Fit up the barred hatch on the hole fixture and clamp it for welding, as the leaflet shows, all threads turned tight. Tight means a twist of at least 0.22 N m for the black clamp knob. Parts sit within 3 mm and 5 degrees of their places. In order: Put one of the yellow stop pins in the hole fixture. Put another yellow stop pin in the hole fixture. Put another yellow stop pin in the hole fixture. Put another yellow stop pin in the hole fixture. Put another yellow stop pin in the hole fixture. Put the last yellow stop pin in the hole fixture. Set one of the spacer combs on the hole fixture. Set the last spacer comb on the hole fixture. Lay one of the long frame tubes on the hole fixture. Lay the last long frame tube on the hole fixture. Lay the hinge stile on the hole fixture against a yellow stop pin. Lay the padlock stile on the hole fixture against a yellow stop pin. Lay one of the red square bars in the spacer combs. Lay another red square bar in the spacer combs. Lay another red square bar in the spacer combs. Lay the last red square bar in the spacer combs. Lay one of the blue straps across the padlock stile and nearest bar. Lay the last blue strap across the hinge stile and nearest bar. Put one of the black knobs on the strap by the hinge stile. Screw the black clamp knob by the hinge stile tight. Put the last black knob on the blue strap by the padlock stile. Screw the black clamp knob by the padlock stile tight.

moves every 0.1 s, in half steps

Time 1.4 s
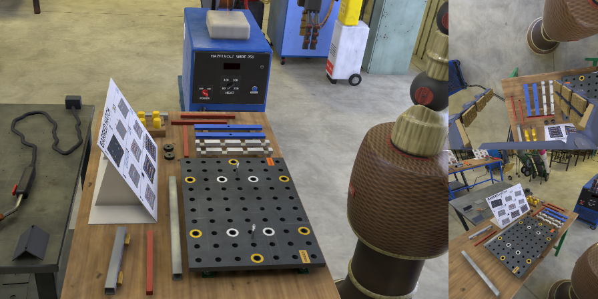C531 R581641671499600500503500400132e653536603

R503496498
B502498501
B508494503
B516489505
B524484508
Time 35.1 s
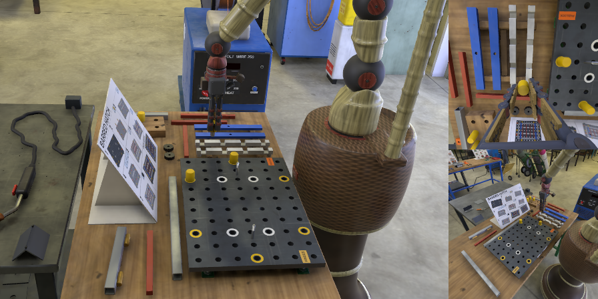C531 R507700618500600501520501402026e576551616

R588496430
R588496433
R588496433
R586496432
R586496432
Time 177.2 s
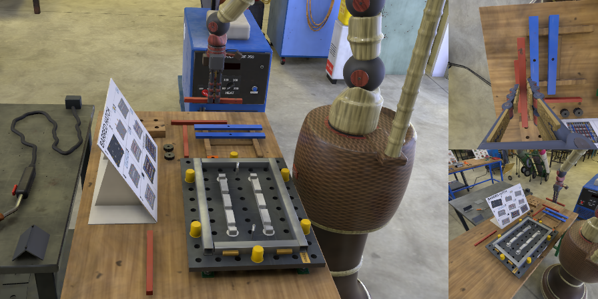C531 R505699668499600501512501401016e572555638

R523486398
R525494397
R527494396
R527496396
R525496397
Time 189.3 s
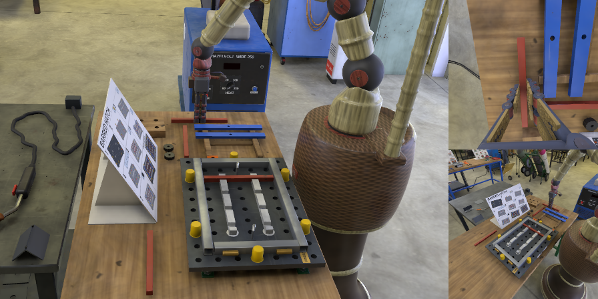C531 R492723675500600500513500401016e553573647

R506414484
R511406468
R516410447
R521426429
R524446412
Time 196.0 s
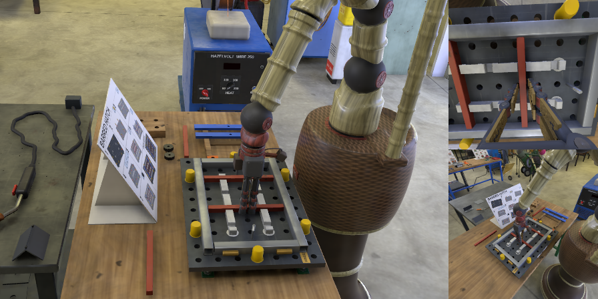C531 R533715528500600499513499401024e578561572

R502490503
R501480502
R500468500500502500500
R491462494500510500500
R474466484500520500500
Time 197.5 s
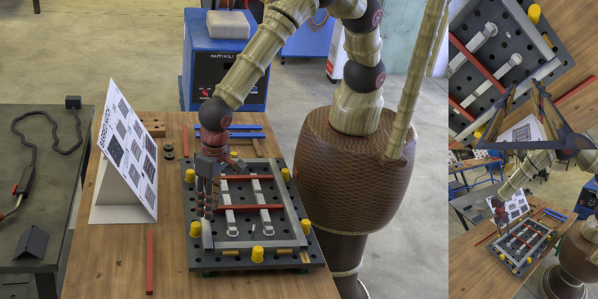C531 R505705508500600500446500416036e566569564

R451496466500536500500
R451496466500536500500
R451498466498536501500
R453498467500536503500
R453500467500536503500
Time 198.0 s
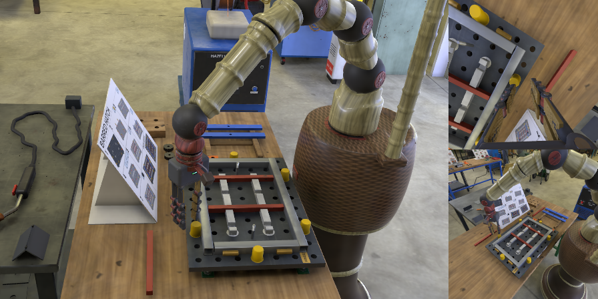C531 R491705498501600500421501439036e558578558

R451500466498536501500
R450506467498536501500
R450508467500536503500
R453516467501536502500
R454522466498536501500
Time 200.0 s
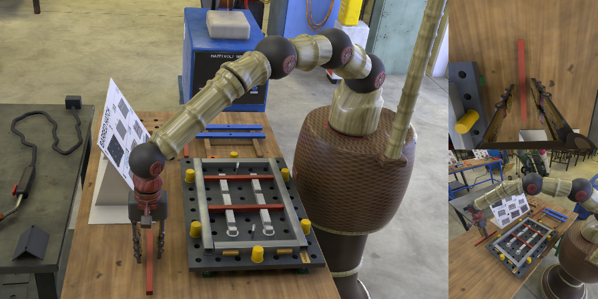C531 R470724483500600500401500487036e543610546

R502518503
R502506503
hold
R505498504
R504496502500500500464
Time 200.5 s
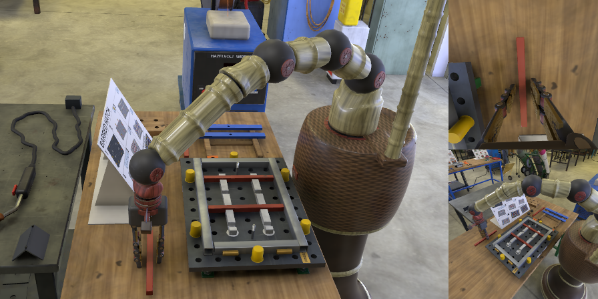C531 R470728484500600500401500487036e542611546

hold
hold
R502496503
hold
hold
R502496503
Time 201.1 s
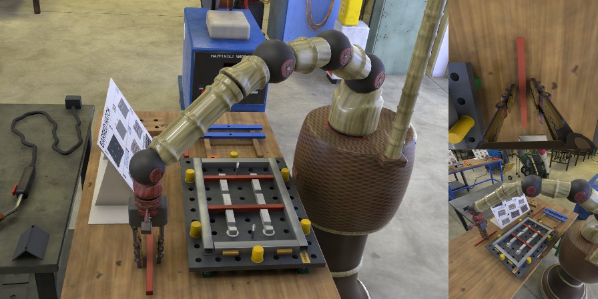C531 R470728483500600500401500487031e542612546

hold
hold
hold
hold
hold
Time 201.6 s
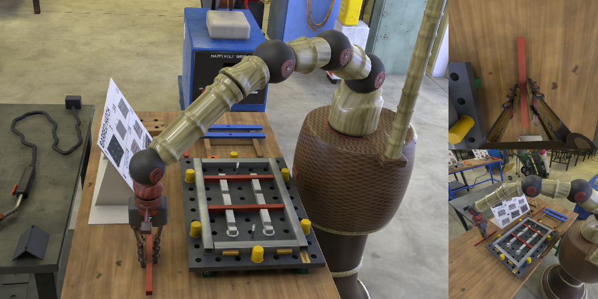C531 R470728484500600500401500487016e542612546

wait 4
R502494503
hold
hold
R504490502
R504482502
R502458503
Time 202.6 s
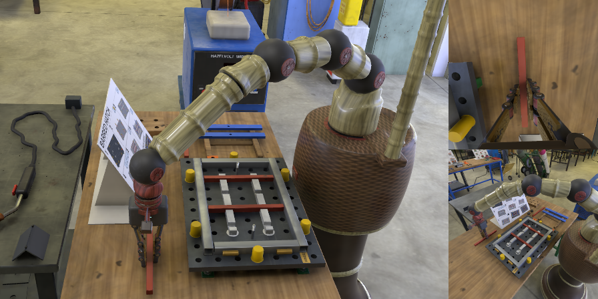C531 R470726484500600501401501487016e543611546

R505434504498498501500
R516408508498490501500
R533402516500480500500
R545414519500472500500
R552436522502466499500
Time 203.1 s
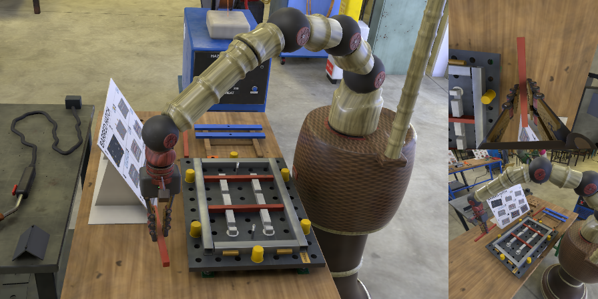C531 R478705487499600499405499470016e549592551

R553454524502464499500
R555466522500464497500
R555474522500462497500
R555480522502462499500
R555484522502464499500
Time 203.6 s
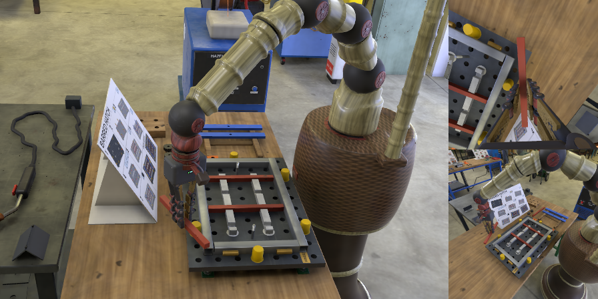C531 R492699492500600500421500439016e559578555

R556488524502464499500
R555490525499464498500
R556492524499464498500
R556492524500464500500
R555494522502464499500
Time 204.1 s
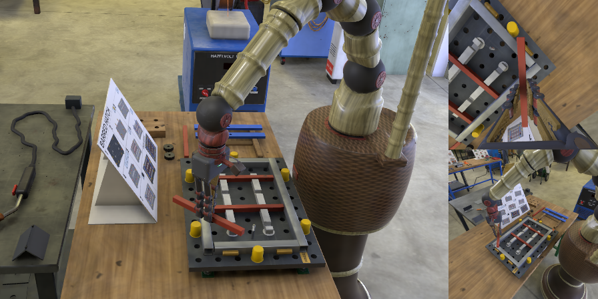C531 R507698498499600500447499415016e568569560

R553494524502464499500
R553496524500464497500
R556496524499464498500
R556498524500464500500
R556500524500464500500
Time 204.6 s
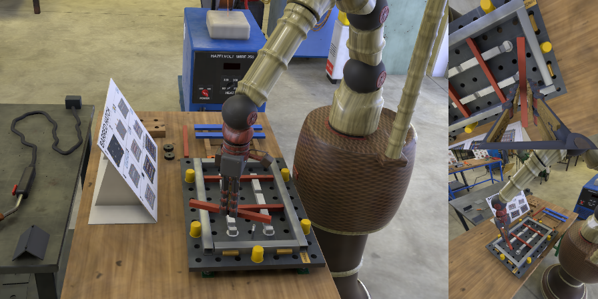C531 R521699504499600500479500402016e576562564

R555500522500464497500
R553506524500464497500
R549510521500466500500
R542516517500472500500
R532518514500480500500
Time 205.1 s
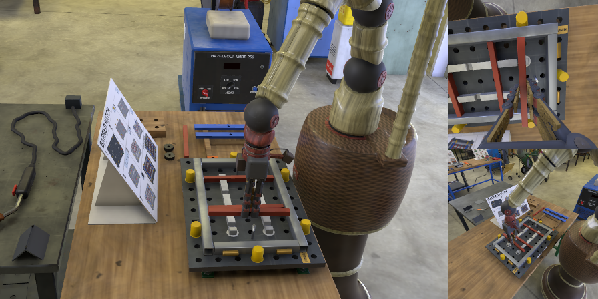C531 R534704509500600500509500400016e582559566

R517514510500488500500
R506508505
hold
hold
hold
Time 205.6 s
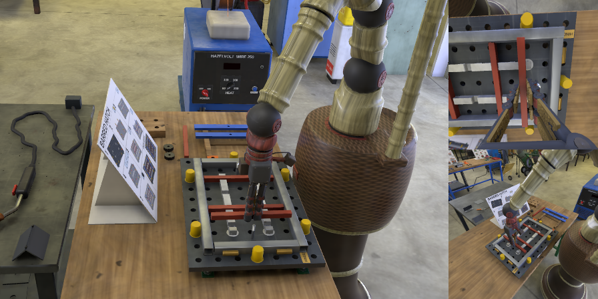C531 R535706510500600500513500401016e582560566

hold
hold
R501494502
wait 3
R502496503
R501500502
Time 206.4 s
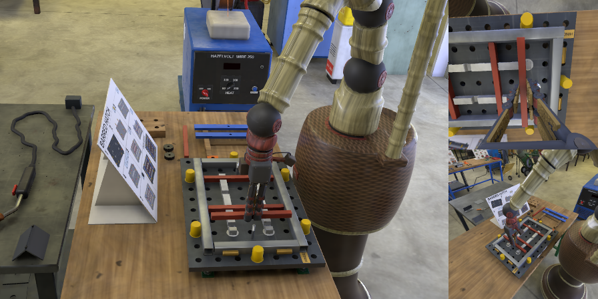C531 R535707510500600500513500401016e582560566

R501506502
R501512502498500501500
R501518502
R502520503
R502518503
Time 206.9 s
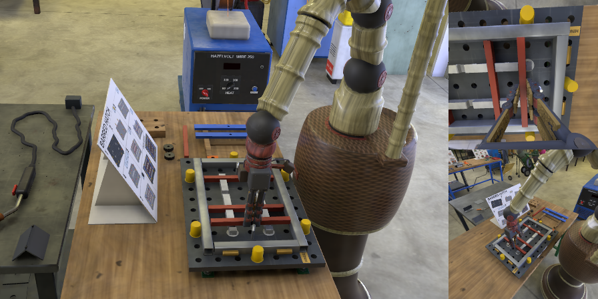C531 R535712510499600500513500401016e580563564

R501514502
R501506502
R501502502
hold
hold
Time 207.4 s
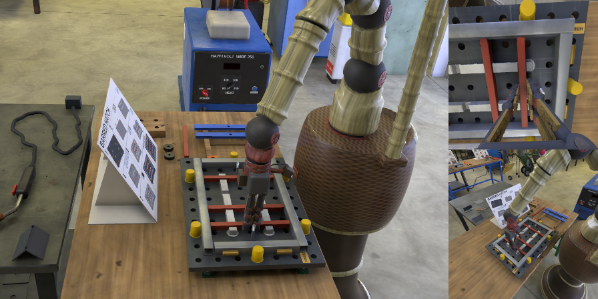C531 R535715510499600500513500401016e579565562

hold
R504496502500500500510
R504496502500500500508
hold
hold
hold
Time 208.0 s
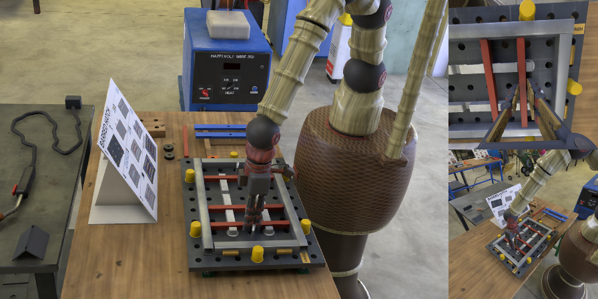C531 R535715510499600500513500401023e579565562

hold
R501496504
R500490503
R502474503
R502452506498502501500
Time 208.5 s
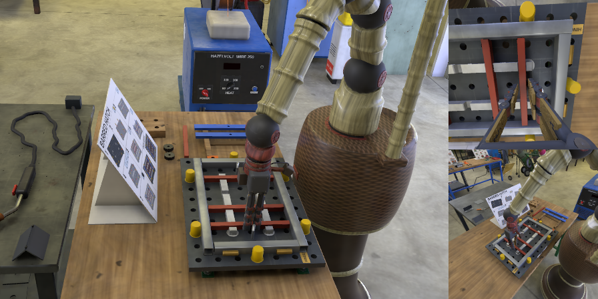C531 R535713510499600500513500401024e580563563

R495434518498508501500
R486424542500514500500
R474432567500522497512
R466450583500530497500
R462470595502534499500
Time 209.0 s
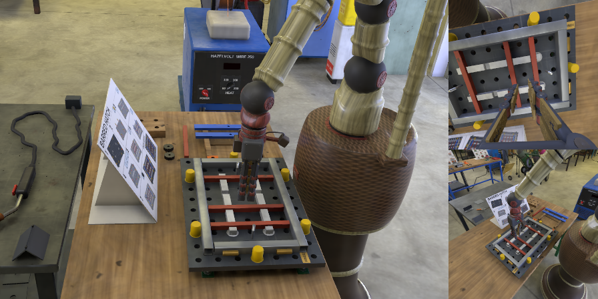C531 R530697523500600499496499400024e584553577

R462482598503536500500
R463490600503536500500
R461494601502536499500
R459496602500536500500
R459498602503536500500
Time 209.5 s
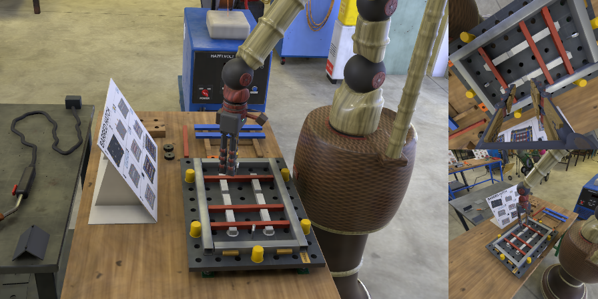C531 R518694549500600498463498407036e582550590

R461500601503538500500
R461498601503538500500
R461498601503536500500
R459498602503536500500
R459498602503536500500
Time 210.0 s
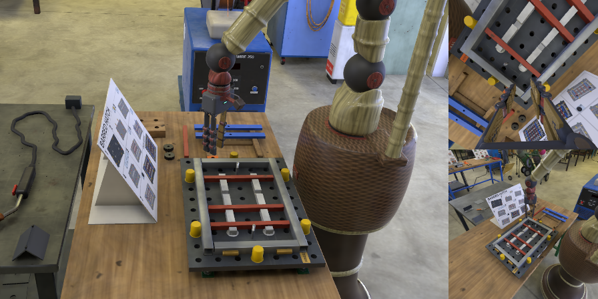C531 R507694576500600499434499425036e577550600

R459498602503536500500
R461500601503536500500
R461500601503536500500
R458500600503536500500
R460502599503536500500
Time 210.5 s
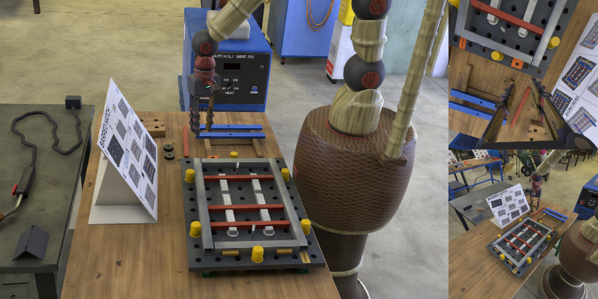C531 R495694603501600499413500451036e571552610

R460506597501536502500
R464514594501534502500
R465526586503530500500
R470540575503526500500
R475554562503522500500
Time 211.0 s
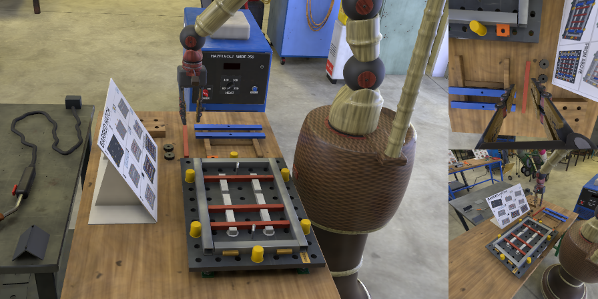C531 R485700627501600499402500479036e561559621

R482562547503518500500
R490564531501512502500
R494558516502506503500
R499544506
R503526500501500502500
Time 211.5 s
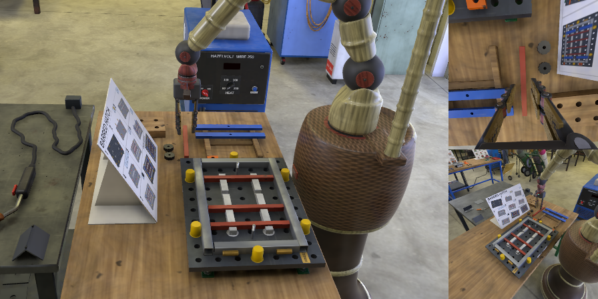C531 R481716635501600500401501489036e551568625

R503510498
R502500499
hold
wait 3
R500498497
hold
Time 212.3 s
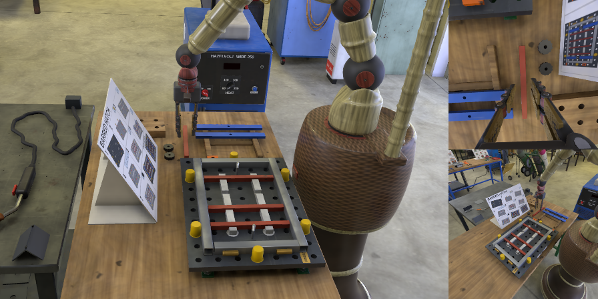C531 R482718635500600500401500489036e551569625

R500498497
hold
hold
R503500500
R503504500
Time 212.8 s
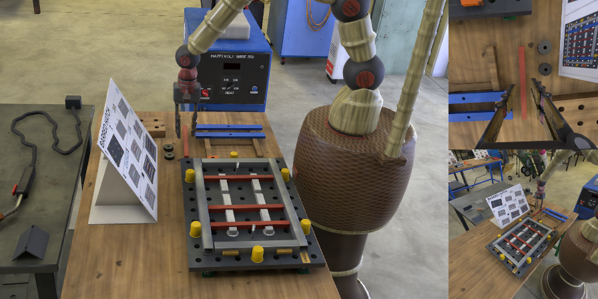C531 R481718635500600500401500489036e550569625

R502516499
R502528499
R502534499
R502532499
R503520500
